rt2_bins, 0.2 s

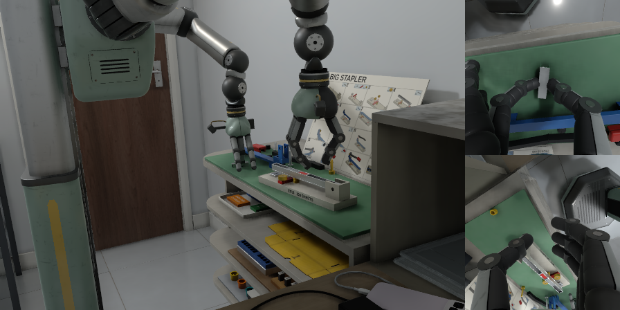R 425 -265 943, -1 0 -100, -97 23 1, 26, tips 0 -23 145, 23 21 147, 0 21 147, -23 21 147. L 405 257 808, 1 -3 -100, 6 100 -3, 8, tips 0 15 144, 23 -88 140, 0 -11 146, -23 -89 140. Base. Camera 30 -1125 1203, 24 94 -25, 96 -26 -6

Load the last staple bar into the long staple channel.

0 128 128 128 128 128 128 203 128 128 128 128 128 128 128 128 128 128 128 128 128 128 128 128 128 128 255 128 128 128 128 131 130 128 128 128 128 131 129 128 128 128
